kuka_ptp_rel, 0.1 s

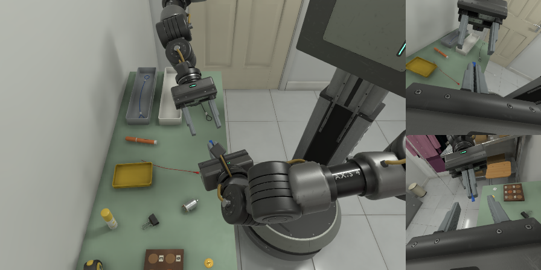R joints 61 63 -74 119 -25 2 -103, 520 -179 303, 39 82 -43, 88 -47 -10, 56. L joints 78 -2 -88 42 -58 57 -149, 542 -129 282, -46 -82 -35, -88 47 8, 3. Torso joints 851. Camera 851 139 815, -46 -45 -76, -70 71 0

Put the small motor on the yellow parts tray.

R: PTP_REL {A1 -1.34, A2 -0.70, A3 -0.31, A4 0.83, A5 0.88, A6 -5.60, A7 2.06}
L: PTP_REL {A1 0.08, A2 -0.10, A3 -0.30, A4 -0.33, A5 0.11, A6 0.40, A7 -0.04}
L: GRIP(0.0)
